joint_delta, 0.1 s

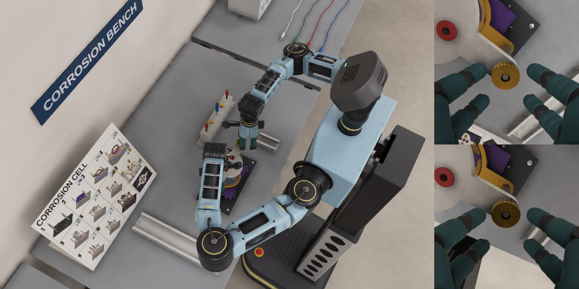R joints 71 15 -80 110 74 -101 147, 347 23 1015, 0 0 -100, 58 -82 0, 39, tips 19 -28 131, 19 27 131, -19 26 131, -19 -26 131. L joints 93 70 -101 133 -95 83 -165, 354 232 1012, 0 0 -100, -68 74 0, 38, tips 19 27 131, 19 -27 131, -19 -26 131, -19 26 131. Torso joints 783. Base. Camera 49 750 2329, 25 -43 -87, -84 -54 3

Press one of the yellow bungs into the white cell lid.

R512499514503516489501501t500500500i500500500m500500500r500500500 L518506516502527520479500t500500500i500500501m500499500r500501500 B500500500
